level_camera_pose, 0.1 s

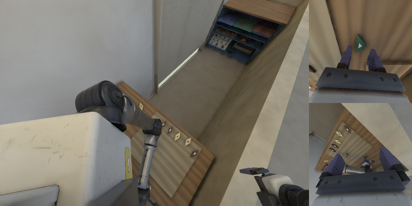R 328 424 -92, 0 100 0, 16 0 -99, 94. L -72 797 -157, 0 100 0, -76 0 -65, 44. Base. Camera 1668, 0 88 47, 100 0 0
R582606227500600500516500401094 L482699211500600500424500435044 B500500500

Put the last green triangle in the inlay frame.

L482702210
